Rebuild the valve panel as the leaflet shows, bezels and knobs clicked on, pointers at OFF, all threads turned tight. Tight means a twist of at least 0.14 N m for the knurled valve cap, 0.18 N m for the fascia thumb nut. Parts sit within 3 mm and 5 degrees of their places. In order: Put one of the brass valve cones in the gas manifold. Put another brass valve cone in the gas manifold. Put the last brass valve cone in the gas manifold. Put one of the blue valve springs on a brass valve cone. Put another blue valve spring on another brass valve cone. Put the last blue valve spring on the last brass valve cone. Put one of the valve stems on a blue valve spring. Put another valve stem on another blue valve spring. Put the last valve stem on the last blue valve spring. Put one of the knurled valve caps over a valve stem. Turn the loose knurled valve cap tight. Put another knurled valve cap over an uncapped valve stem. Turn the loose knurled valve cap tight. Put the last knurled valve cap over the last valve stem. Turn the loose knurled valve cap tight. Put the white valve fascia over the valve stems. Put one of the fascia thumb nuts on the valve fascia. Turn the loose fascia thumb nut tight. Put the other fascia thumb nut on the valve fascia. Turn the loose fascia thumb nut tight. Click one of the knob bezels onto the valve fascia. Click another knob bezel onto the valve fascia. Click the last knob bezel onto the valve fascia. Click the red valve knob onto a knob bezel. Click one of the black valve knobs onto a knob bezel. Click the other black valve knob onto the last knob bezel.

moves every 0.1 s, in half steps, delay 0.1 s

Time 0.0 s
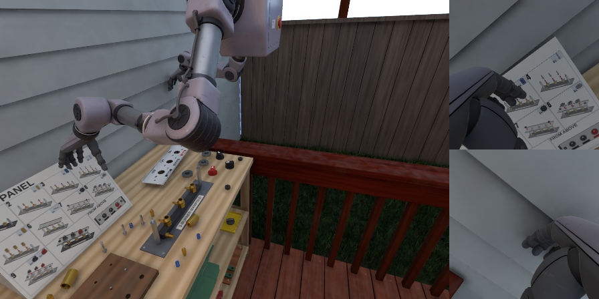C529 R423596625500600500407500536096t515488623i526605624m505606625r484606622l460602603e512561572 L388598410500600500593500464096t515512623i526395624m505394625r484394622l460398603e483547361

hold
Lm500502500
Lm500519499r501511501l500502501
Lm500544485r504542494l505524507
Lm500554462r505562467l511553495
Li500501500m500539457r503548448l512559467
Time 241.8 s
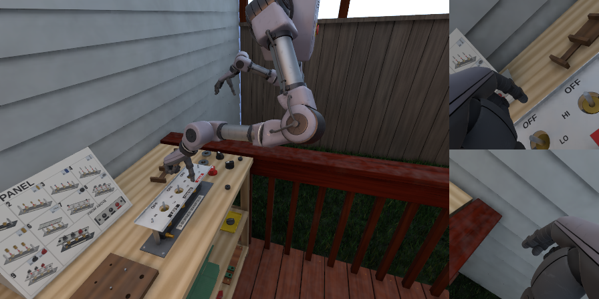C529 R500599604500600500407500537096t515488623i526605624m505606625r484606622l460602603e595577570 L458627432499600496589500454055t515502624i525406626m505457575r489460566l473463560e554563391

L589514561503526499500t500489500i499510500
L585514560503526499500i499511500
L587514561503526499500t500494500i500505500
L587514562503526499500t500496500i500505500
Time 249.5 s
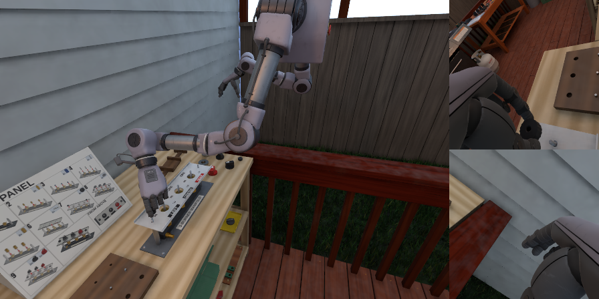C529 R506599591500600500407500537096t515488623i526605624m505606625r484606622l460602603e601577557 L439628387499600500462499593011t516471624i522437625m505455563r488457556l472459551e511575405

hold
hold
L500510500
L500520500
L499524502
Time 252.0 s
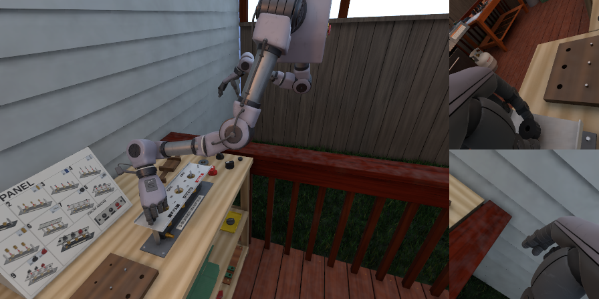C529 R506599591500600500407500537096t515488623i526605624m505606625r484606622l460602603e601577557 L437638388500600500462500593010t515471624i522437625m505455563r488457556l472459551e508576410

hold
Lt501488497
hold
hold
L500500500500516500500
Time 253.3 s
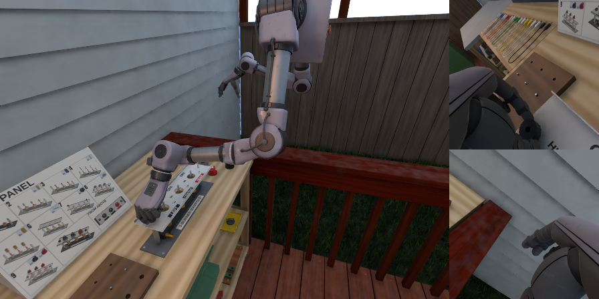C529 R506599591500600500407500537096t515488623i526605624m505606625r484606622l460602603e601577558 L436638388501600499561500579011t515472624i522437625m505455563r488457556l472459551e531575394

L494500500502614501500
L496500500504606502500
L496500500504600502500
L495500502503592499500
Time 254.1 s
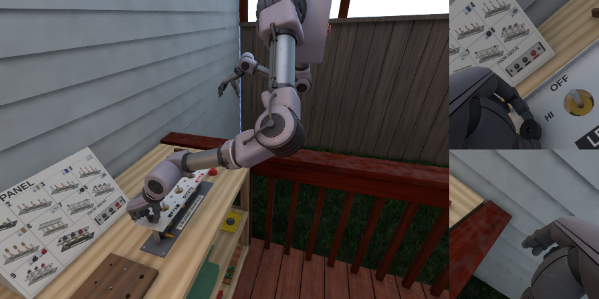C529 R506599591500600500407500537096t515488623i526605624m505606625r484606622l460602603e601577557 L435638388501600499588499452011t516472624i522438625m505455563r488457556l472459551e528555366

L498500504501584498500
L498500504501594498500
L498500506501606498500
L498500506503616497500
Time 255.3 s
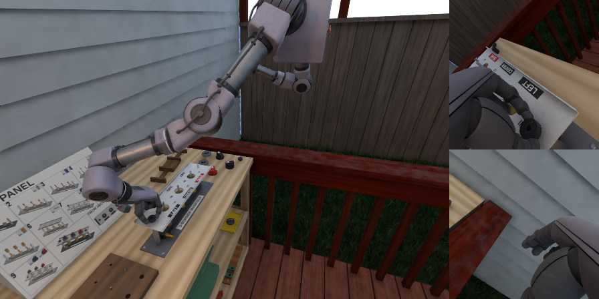C529 R506599591500600500407500537096t515488623i526605624m505606625r484606622l460602603e601577557 L435638389500600500438500422010t515471624i522436625m505455563r488457556l472459551e485556396

Lt500497499i500503499
L500500504501498498500t500500499i500499500
L498500504501496498500t500500499
L499500502498494499500t499500500i500499500
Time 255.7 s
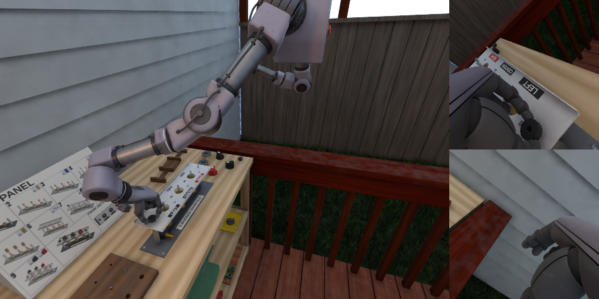C529 R506599591500600500407500537096t515488623i526605624m505606625r484606622l460602603e601577557 L435638389500600500439500421013t515473624i522435625m505455563r488457556l472459551e484556396

L499500502498486499500t500500501i500499500
L501500498500470500500t500502500i500497500
L500500496500436500500t500504500i500496500
L500500494500404500500
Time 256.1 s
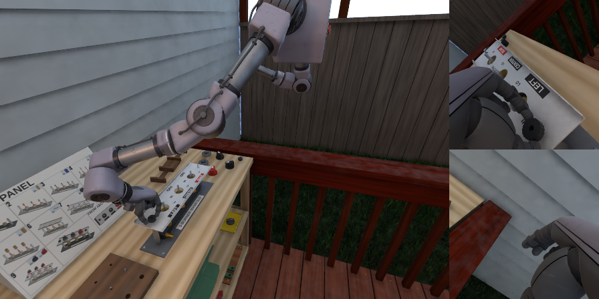C529 R505599591500600500407500537096t515488623i526605624m505606625r484606622l460602603e601577557 L434638390500600500452500412015t515474624i522433625m505455563r488457556l472459551e487557394

L500498494500386500500t500502500m500501505r500502504l500502503
L500498496500382500500m500502507r500501505l500501504
L501498498501386503500m500502507r500501505l500501504
L503498497501392503500m500500506r500501505l500501505
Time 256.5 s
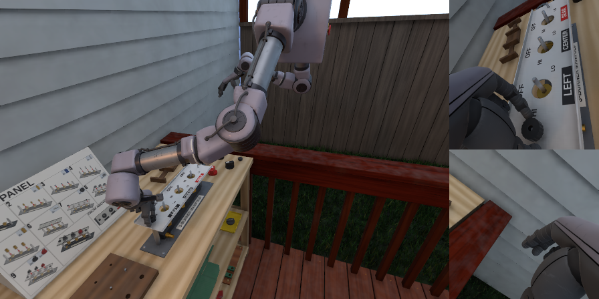C529 R506599591500600500407500537096t515488623i526605624m505606625r484606622l460602603e601577558 L434638388501600498527498404018t515477624i522431625m505457568r488458560l473461554e507556374

L503498497501400503500m500499504r500501505
L501500498501408503500m500499503r500501504l500501503
L502500501501416503500
L502500501501418503500
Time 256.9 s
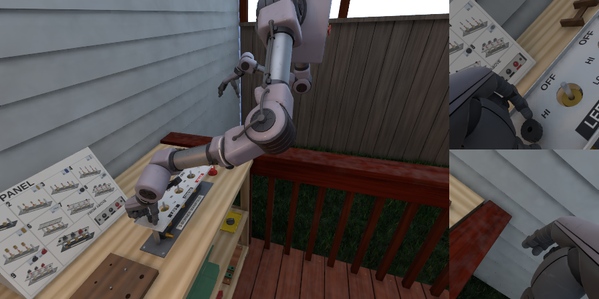C529 R506599591500600500407500537096t515488623i526605624m505606625r484606622l460602603e601577557 L435638388502600500586498449018t515477624i522431625m505456574r489460566l473462559e527554366

L502498501498420504500
L503500499498418504500
L503500499497406501500
L503500499497392501500
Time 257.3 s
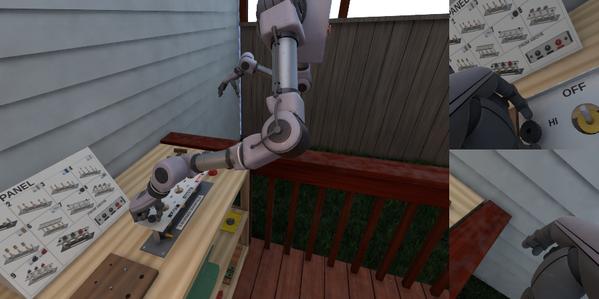C529 R506599591500600500407500537096t515488623i526605624m505606625r484606622l460602603e601577557 L435638387501600501600499496018t515477624i522431625m505456574r489460566l473462559e534560370

L500500500497384503500
L503500499497380503500
L504500502497380501500
L503498503496382498500
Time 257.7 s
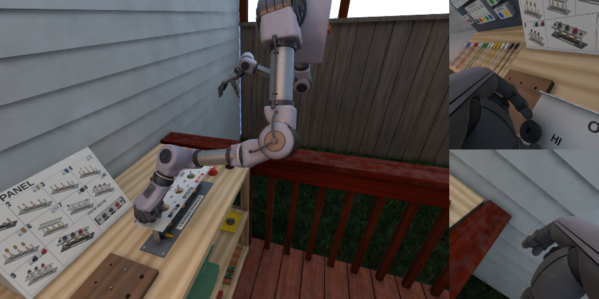C529 R506599591500600500407500537096t515488623i526605624m505606625r484606622l460602603e601577557 L436638387500600501564499577018t515477624i522431625m505456574r489460566l473462559e532575392

L501498503496380498500
L500498504496380498500
L502500505496382498500
L500498504496380498500
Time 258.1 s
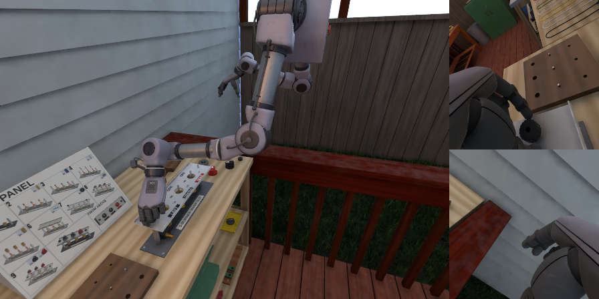C529 R506599591500600500407500537096t515488623i526605624m505606625r484606622l460602603e601577557 L436638388500600501486499599018t515477624i522431625m505456574r489460566l473462559e514577408

L500498504498380499500
L498496504499382497500
L499496502499418497500
L500496500499464497500
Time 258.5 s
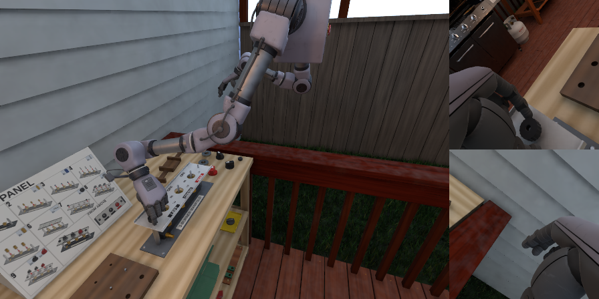C529 R505599591500600500407500537096t515488623i526605624m505606625r484606622l460602603e601577557 L436638389499600500423499563018t515477624i522431625m505456574r489460566l473462559e495570413

L504500500499492497500
hold
Lt500499500
Lt500495500i499504500
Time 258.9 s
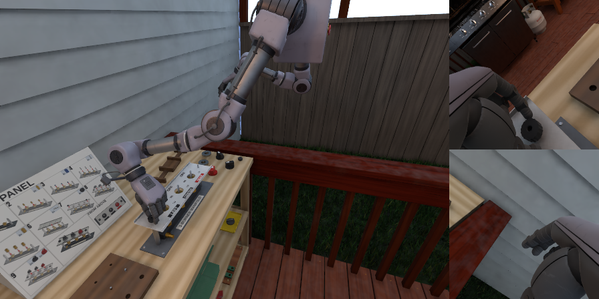C529 R505599591500600500407500537096t515488623i526605624m505606625r484606622l460602603e601577557 L436638389500600500420500561018t515477624i522431625m505456574r489460566l473462559e494570413

L500500500500502500500
L500500500t500495500i499504500
L500500500500504500500t500496500i499505500
L500500500500506500500t500499500i500499500
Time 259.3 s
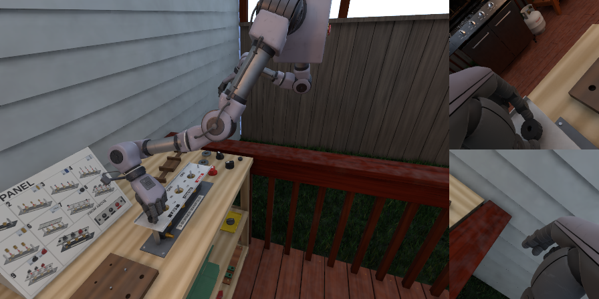C529 R506599591500600500407500537096t515488623i526605624m505606625r484606622l460602603e601577557 L436638389500600500421500562011t515472625i522435626m505456574r489460566l473462559e495570413

L500500500500510500500t501497499i500504499
L500500500500520500500t501492498i499508497m500500497r500500498l500500498
L501500498500532500500t501489497i499512496r500500497
L502500496500562500500m500500497r500500497l500500497
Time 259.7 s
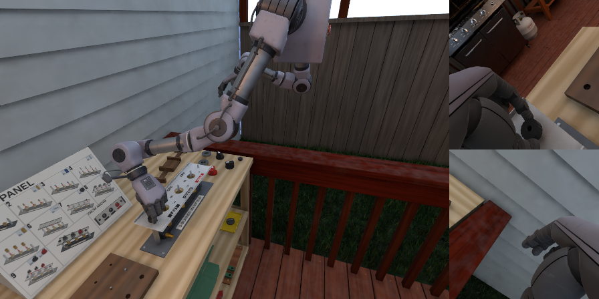C529 R506599591500600500407500537096t515488623i526605624m505606625r484606622l460602603e601577557 L436638389500600500431500572010t515471624i522436625m505456572r489460564l473462558e498572413

L500500496500592500500t501489497m500500497r500500497
L502500496500610500500m500500497r500500497l500500498
L500500496502616501500i499510497m500500497r500500497l500500498
L498498495502616501500m500500497r500499497l500500498
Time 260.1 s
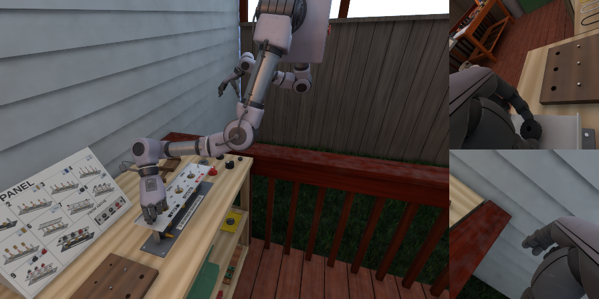C529 R506599591500600500407500537096t515488623i526605624m505606625r484606622l460602603e601577557 L437638388501600500484500599009t514470624i522436625m505456568r489460561l473462555e511577409

L496498494502618501500
L495498496499616502500m500500497r500499497l500499498
L495498496501618503500
L494500498502616501500
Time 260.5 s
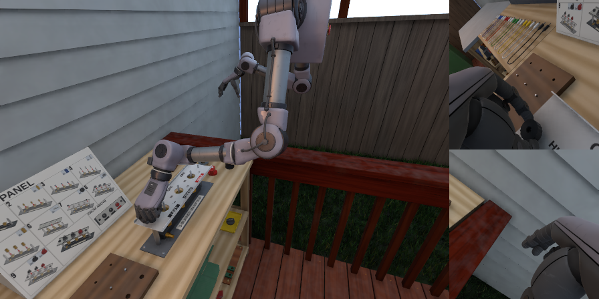C529 R506599591500600500407500537096t515488623i526605624m505606625r484606622l460602603e601577558 L436638388501600499562500579010t514471624i522436625m505456565r488459557l473462553e530576395

L494498498502618501500m500499498r500499499l500499499
L494498500504608502500
L494498500504602500500
L493498501504594500500
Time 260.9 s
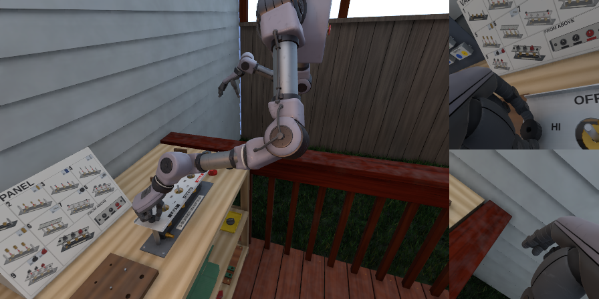C529 R506599591500600500407500537096t515488623i526605624m505606625r484606622l460602603e601577558 L436638387501600499600499501010t514471624i522436625m505455563r488458556l472461552e535563373

L493498501502588501500
L495500502502582501500
L495500502503578499500
L495498502503580499500
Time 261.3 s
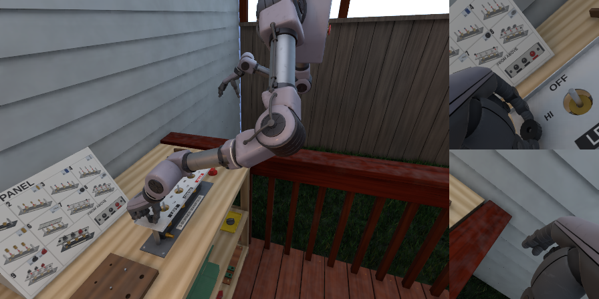C529 R506599591500600500407500537096t515488623i526605624m505606625r484606622l460602603e601577557 L435638388500600499583499445010t514471624i522437625m505455563r488458556l472461552e527554365

L497498503503580499500
L497498503501590498500
L496498505501604498500
L498498506502614496500
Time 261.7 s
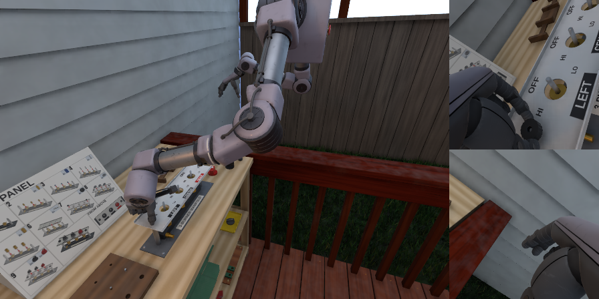C529 R506599591500600500407500537096t515488623i526605624m505606625r484606622l460602603e601577557 L435638388499600498534499406010t515471624i522437625m505455563r488458556l472461552e513554370

L498498506502616496500
L500498506502618496500
L501498507502618496500
L501496507500590496500
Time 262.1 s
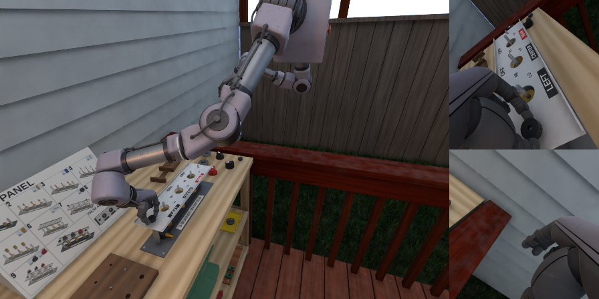C529 R506599591500600500407500537096t515488623i526605624m505606625r484606622l460602603e601577557 L435638389498600500455499411010t515470624i522435625m505455563r488458556l472461552e491557390

L501496507500546496500
hold
hold
Ll500499499
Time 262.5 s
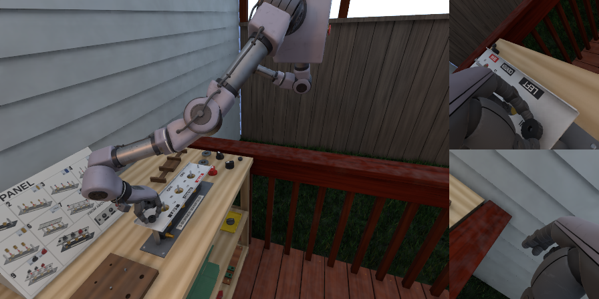C529 R506599591500600500407500537096t515488623i526605624m505606625r484606622l460602603e601577557 L435638389500600500438500422010t515471624i522436625m505455563r488458556l472460552e485556396

Lt500495499i499505499
L501498503500498500500t500499500i500499500l500501500
L501498503500496500500t500501500l500501501
L499500502500494500500i500499500
L499500502501484498500i500499500
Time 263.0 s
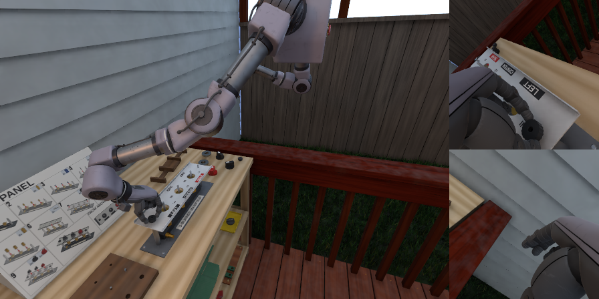C529 R506599591500600500407500537096t515488623i526605624m505606625r484606622l460602603e601577557 L435638389500600500439500421013t515473625i522435625m505455563r488458556l472461551e486557395

L498500499500466500500t500500499i500498500
L500500496500432500500t500502500i500497500
L499502493499402502500t500502500i500498500
L500500494500386500500
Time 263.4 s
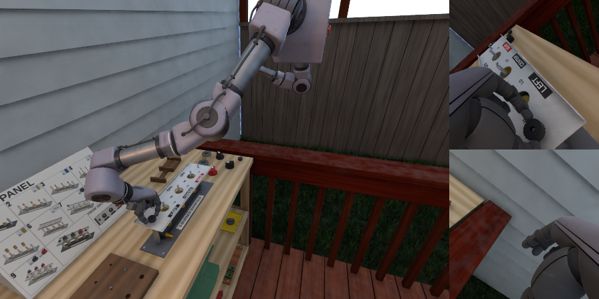C529 R505599591500600500407500537096t515488623i526605624m505606625r484606622l460602603e601577558 L434638389500600499470499405016t515474624i522433625m505455563r488458556l472461552e497558383

L501498498502384501500t500502500m500501503r500501503l500501502
L501498498502386501500i500499500m500501506r500501505l500501504
L502500496501394503500m500500506r500501505l500501505
L502500496501404503500i500499500m500500506r500501506l500501505
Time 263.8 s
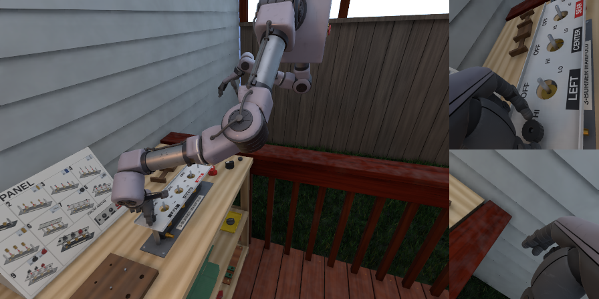C529 R506599591500600500407500537096t515488623i526605624m505606625r484606622l460602603e601577558 L434638388501600498546498411017t515476624i522432625m505456567r488459560l473462555e517553367

L503500499501412503500m500500505r500501505
L500500500501418503500m500500504l500500502
L500500500500420504500r500500502
L503500499500420504500
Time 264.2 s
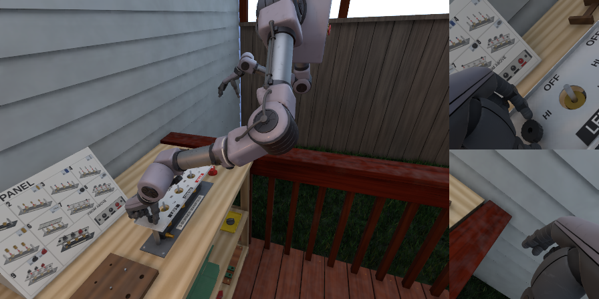C529 R506599591500600500407500537096t515488623i526605624m505606625r484606622l460602603e601577557 L435638388502600500586498449018t515477624i522431625m505456573r489460565l473462559e527554365

L503500499499418502500m500500501
L503500499497406501500
L502500501497394501500
L502500501497382503500
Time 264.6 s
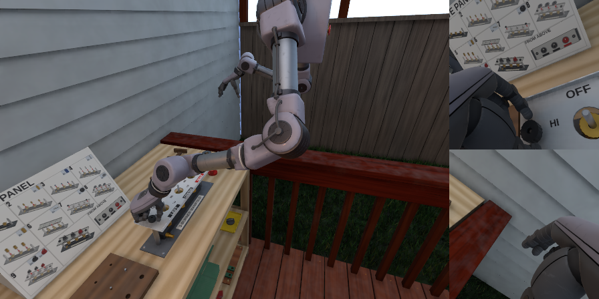C529 R506599591500600500407500537096t515488623i526605624m505606625r484606622l460602603e601577557 L435638387501600500599499514018t515477624i522431625m505456574r489460566l473462559e536566377

L502500501497380501500
L502498501497380501500
L504498502497380501500
L503500503498380499500
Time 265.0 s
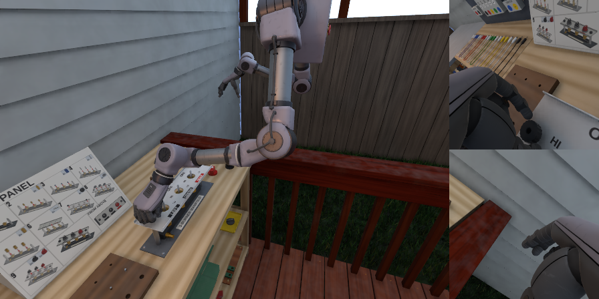C529 R506599591500600500407500537096t515488623i526605624m505606625r484606622l460602603e601577557 L436638387500600501565499576018t515477624i522431625m505456574r489460566l473462559e532574391

L502500505496378498500
L500498504497382497500
L500498504499380497500
L500498504499382497500
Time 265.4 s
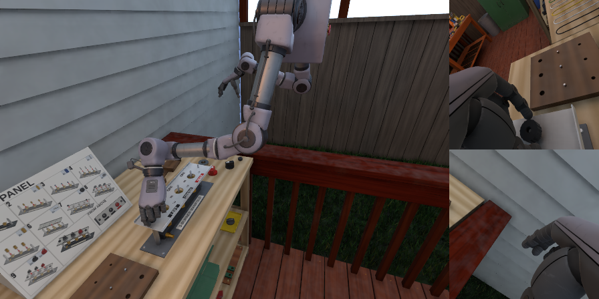C529 R506599591500600500407500537096t515488623i526605624m505606625r484606622l460602603e601577557 L436638388499600501477499597018t515477624i522431625m505456574r489460566l473462559e509576409

L498498504499382497500
L498498504499416497500
L500496500499460497500
hold
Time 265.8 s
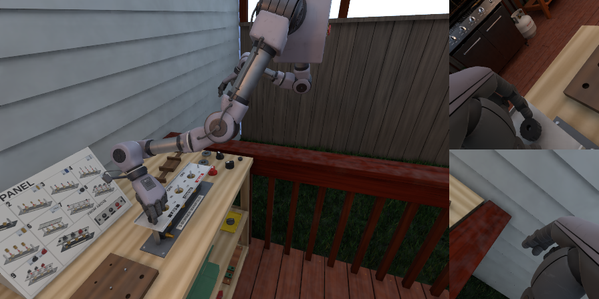C529 R505599591500600500407500537096t515488623i526605624m505606625r484606622l460602603e601577557 L436638389499600500421499562018t515477624i522431625m505456574r489460566l473462559e495570413

hold
L500500500500502500500t500499500
L500500500t500496500i500503500
L502502501500504500500t500495500i500504500
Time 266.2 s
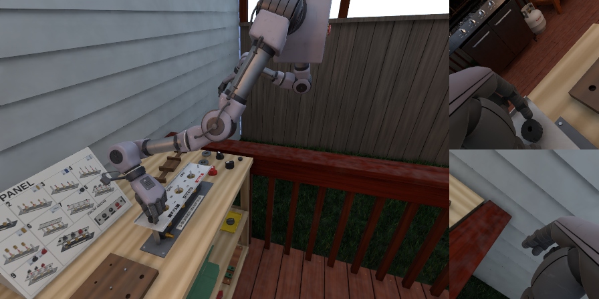C529 R505599591500600500407500537096t515488623i526605624m505606625r484606622l460602603e601577557 L436638389500600500421500561017t515476624i522431625m505456574r489460566l473462559e495570413

L500500500500504500500t500496500
L500500500500506500500t500496500i500504500
L500500500500512500500t500501500i500504500
L500500500500522500500t500499500i500501500
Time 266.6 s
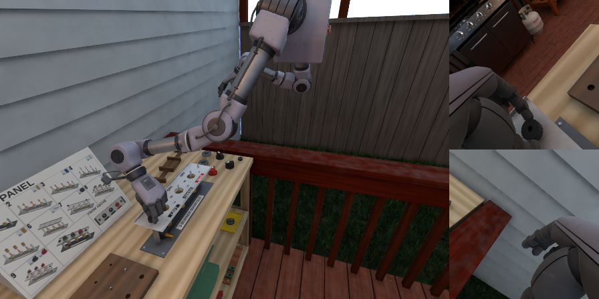C529 R506599591500600500407500537096t515488623i526605624m505606625r484606622l460602603e601577557 L436638389500600500423500564012t515472624i522435626m505456574r489460566l473462559e496571413

L501500498500538500500t501495499i500504499m500500499r500500499
L499500497500568500500t501490497i500508497m500500497r500500497l500500497
L500502496500598500500t501489497i499511496
L500502496500612500500m500500497r500500497
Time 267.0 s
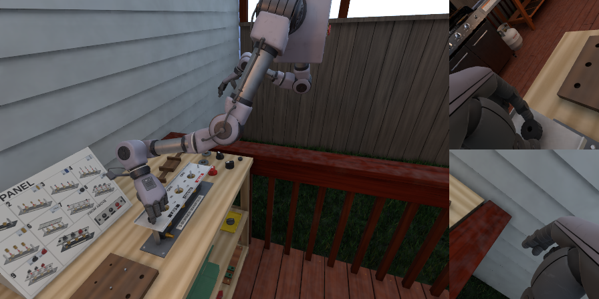C529 R506599591500600500407500537096t515488623i526605624m505606625r484606622l460602603e601577557 L436638389500600500451500587010t515471624i522436625m505456572r489460564l473462557e507575411

L500500496500618500500t501490498i499511497m500500497r500500497l500500498
L498500495500616500500m500500497l500500498
L498500495500616500500t502489497m500500497r500500497l500500498
L497500497502616501500
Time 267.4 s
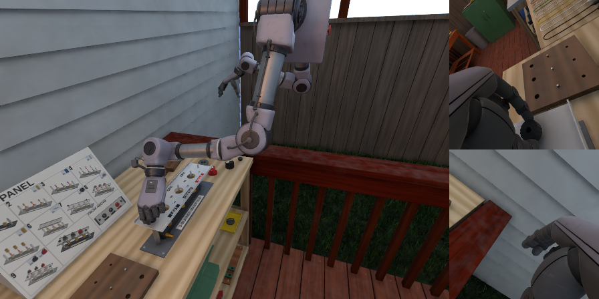C529 R506599591500600500407500537096t515488623i526605624m505606625r484606622l460602603e601577558 L436638388501600500530500595010t514471624i522437625m505456568r489460561l473462555e526577399

L497502497502616501500t503488497i499509497m500500497r500499497l500499498
L494502498502614501500
L494500498502616501500m500500497r500499498l500499498
L496500498504608500500
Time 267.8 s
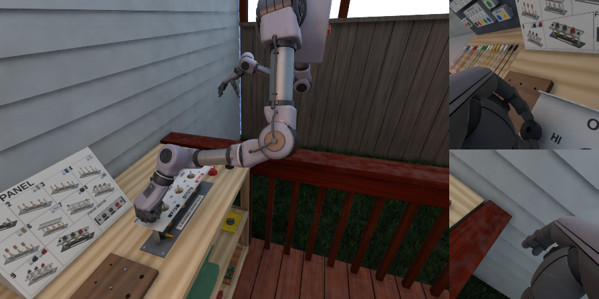C529 R506599591500600500407500537096t515488623i526605624m505606625r484606622l460602603e601577558 L436638387501600499590500543010t514471624i522437625m505456565r488459557l473461553e536568380

L496500500504604500500
L496500500504594502500m500499499r500499499l500499499
L496500500502588501500
L496502500501582498500
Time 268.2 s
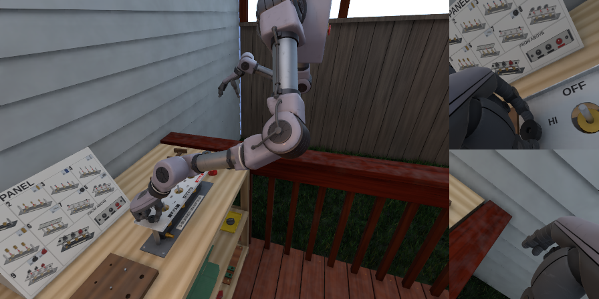C529 R506599591500600500407500537096t515488623i526605624m505606625r484606622l460602603e601577557 L435638388500600499596500473010t514471624i522437625m505455563r488458556l472460551e531557368

L495502502501580498500
L497500503503582499500
L497500503503586499500
L497500503502596496500
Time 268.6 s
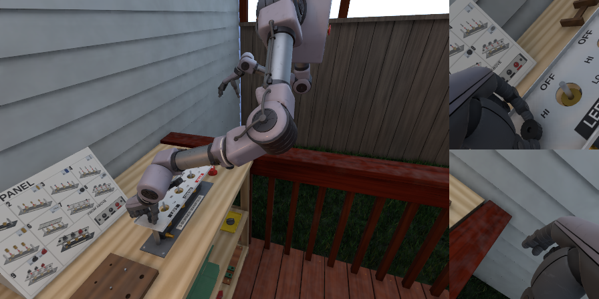C529 R506599591500600500407500537096t515488623i526605624m505606625r484606622l460602603e601577557 L435638388500600499572499431011t515471624i522437625m505455563r488457556l472460551e523553365

L498500506502608496500
L498500506502616496500
L500500506501618498500
L501500507502620496500
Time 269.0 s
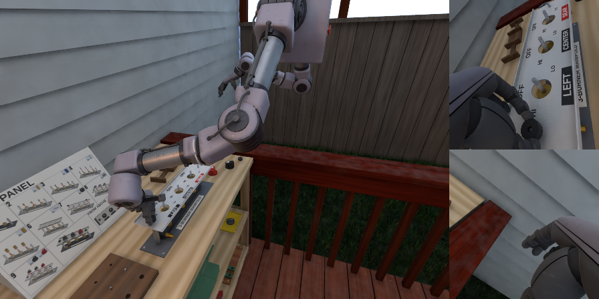C529 R506599591500600500407500537096t515488623i526605624m505606625r484606622l460602603e601577557 L434638388499600499498499400010t516471624i522436625m505455563r488457556l472460551e500557380

L504500506502614496500
L503498508500578496500t500491498
L504498506500532496500
hold
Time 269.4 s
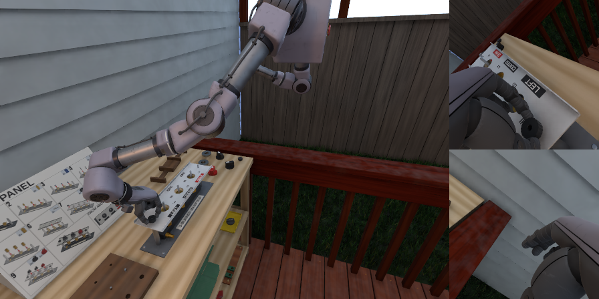C529 R505599591500600500407500537096t515488623i526605624m505606625r484606622l460602603e601577557 L435638389499600500438499421010t516471624i522436625m505455563r488457556l472460551e485557395

hold
Lt501491498i499508498
Lt501496499i500503499
L501500503498498499500t500500499i500499500
L499500502500494500500t500501500
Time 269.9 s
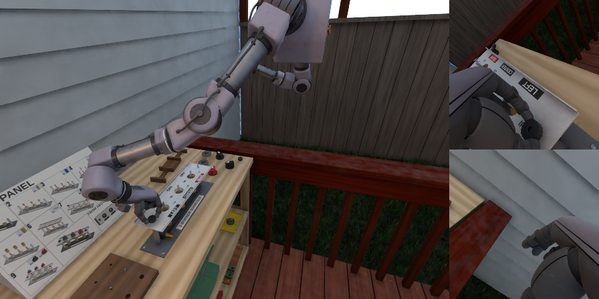C529 R506599591500600500407500537096t515488623i526605624m505606625r484606622l460602603e601577557 L435638389500600500438500422011t515472624i522436625m505455563r488457556l472460551e485556396

L499500502500482500500i500499500
L498500499500466500500i500498500
L500502496500434500500t500502500i500497500
L499502493500402500500t500502500
